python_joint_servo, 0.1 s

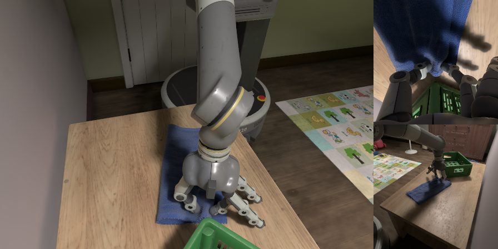R joints -59 83 17 33 -39 69 -103, 410 707 29, 6 9 -99, -89 45 -2, 20, tips 0 -22 176, 30 125 157, 0 22 178, -30 121 160. Torso joints 472. Camera 561 939 534, -29 -68 -67, -93 37 3
arm.servo_j([-1.033, 1.450, 0.291, 0.584, -0.684, 1.213, -1.790])
arm.gripper.move(0.020)
arm.move_thumb(0.000, -0.022, 0.176)
arm.move_index(0.030, 0.125, 0.157)
arm.move_middle(0.000, 0.022, 0.178)
arm.move_ring(-0.030, 0.121, 0.160)
torso.move(0.472)

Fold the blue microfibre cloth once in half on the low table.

arm.servo_j([-1.027, 1.450, 0.291, 0.582, -0.683, 1.213, -1.797])
arm.gripper.move(0.012)
arm.move_thumb(0.000, -0.018, 0.176)
arm.move_middle(0.000, 0.017, 0.178)
arm.move_ring(-0.030, 0.125, 0.156)
